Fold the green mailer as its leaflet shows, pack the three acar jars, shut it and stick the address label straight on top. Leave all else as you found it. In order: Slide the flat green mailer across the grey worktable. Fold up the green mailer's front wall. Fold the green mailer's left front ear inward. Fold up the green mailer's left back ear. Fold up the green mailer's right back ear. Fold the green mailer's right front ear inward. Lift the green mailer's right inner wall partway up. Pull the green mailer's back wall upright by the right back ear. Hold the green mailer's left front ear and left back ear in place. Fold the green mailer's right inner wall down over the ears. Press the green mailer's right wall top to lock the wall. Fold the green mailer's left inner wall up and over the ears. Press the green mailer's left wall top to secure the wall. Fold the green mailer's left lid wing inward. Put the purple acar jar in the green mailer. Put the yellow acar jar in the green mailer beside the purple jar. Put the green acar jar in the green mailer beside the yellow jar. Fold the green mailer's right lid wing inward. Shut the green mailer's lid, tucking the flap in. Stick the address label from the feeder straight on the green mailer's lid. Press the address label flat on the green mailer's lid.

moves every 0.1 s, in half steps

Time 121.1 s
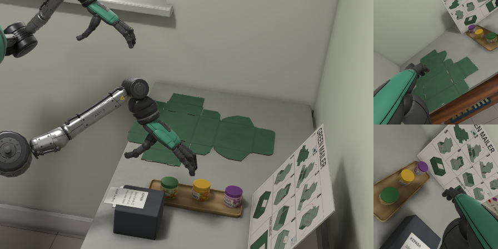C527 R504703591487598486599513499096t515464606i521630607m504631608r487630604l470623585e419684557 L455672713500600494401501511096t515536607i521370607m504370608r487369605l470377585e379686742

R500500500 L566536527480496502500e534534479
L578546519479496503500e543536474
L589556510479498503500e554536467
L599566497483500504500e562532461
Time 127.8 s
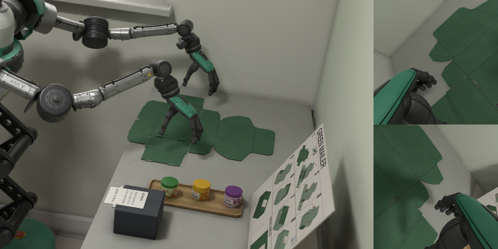C527 R517725678486598486599514500084t515497625i521594626m504597625r488597622l472596607e427692644 L534725774487599503405486526084t515503625i521405626m504403625r488403622l472403606e435689790

R503520500t500504500i500496500m500495500r500495500l500498501 L503520500t500497500i500503500m500505500r500504500l500503501
R500514500t500505500i500497500m500495500r500495500l500497501 L500514500t500496500i500503500m500505500r500504500l500502501
Ri500498500m500499500r500496500 Lt500494500i500505500m500502500r500504500
Rt500514500i500493500m500497500 Lt500499500i500502500m500502500r500501500
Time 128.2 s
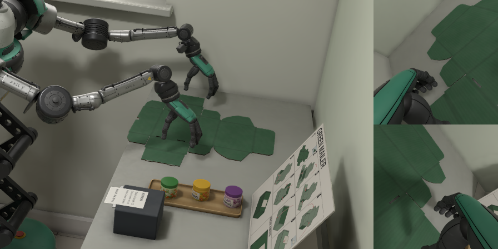C527 R518728678487598486599514500073t515503625i521590625m504591625r488591622l472592608e427693644 L534728774487599504405486526071t515496625i521411625m504409625r488408622l473409609e435690790

Rt500501500i500499500m500499500 L500498500t500495500i500503500m500503500r500502500
Rt500510500i500495500m500495500 Lt500501500i500498500m500501500r500501500
Rt500495500i500503500m500499500l501499501
hold
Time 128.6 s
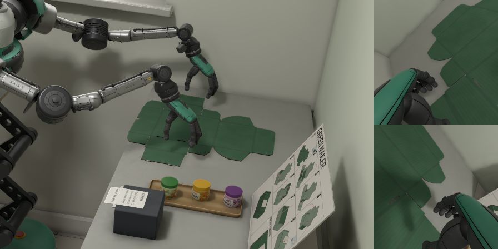C527 R518728678487598486599514500062t515511625i521586626m504588625r488590622l472591608e427693644 L534728774487599504405486526069t515495625i521411625m504411625r488410622l472409609e435690790

L500498497
Rl500501500
hold
hold
